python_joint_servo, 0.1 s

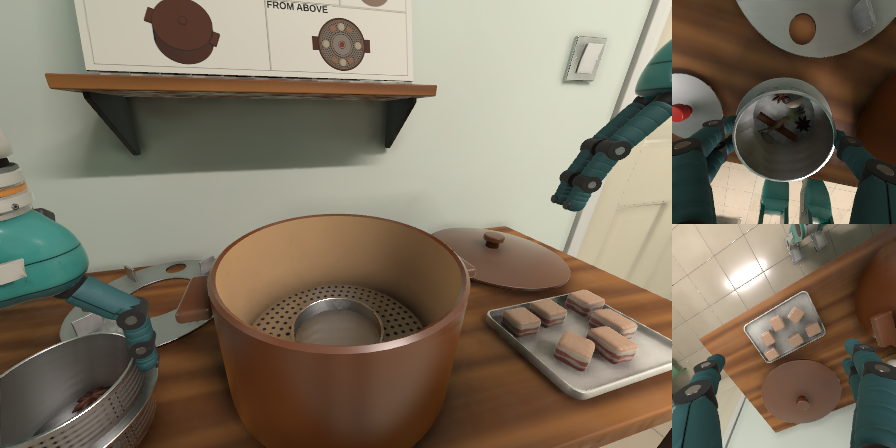R joints 86 100 -78 117 103 -81 -29, 369 -393 200, 0 0 -100, 43 90 0, 126, tips 0 -75 146, 12 74 147, -12 74 147. L joints 70 55 -65 113 -103 87 -8, 407 161 70, 1 0 -100, 20 -98 1, 98, tips 0 59 146, 12 -56 147, -12 -56 147. Torso joints 482. Base. Head -14 22. Camera 198 -23 275, 90 -23 -37, -24 -97 0
right.servo_j([1.499, 1.744, -1.359, 2.034, 1.791, -1.414, -0.511])
right.gripper.move(0.126)
right.move_thumb(0.000, -0.075, 0.146)
right.move_index(0.012, 0.074, 0.147)
right.move_middle(-0.012, 0.074, 0.147)
left.servo_j([1.214, 0.963, -1.140, 1.964, -1.798, 1.523, -0.135])
left.gripper.move(0.098)
left.move_thumb(0.000, 0.059, 0.146)
left.move_index(0.012, -0.056, 0.147)
left.move_middle(-0.012, -0.056, 0.147)
torso.move(0.482)
base.move(0.000, 0.000, 0.000)
head.move(-0.246, 0.383)

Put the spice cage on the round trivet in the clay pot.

right.servo_j([1.498, 1.745, -1.359, 2.035, 1.791, -1.414, -0.511])
left.servo_j([1.242, 0.976, -1.119, 1.981, -1.760, 1.550, -0.127])
left.gripper.move(0.083)
left.move_thumb(0.000, 0.044, 0.147)
left.move_index(0.012, -0.044, 0.148)
left.move_middle(-0.012, -0.044, 0.148)
head.move(-0.244, 0.383)
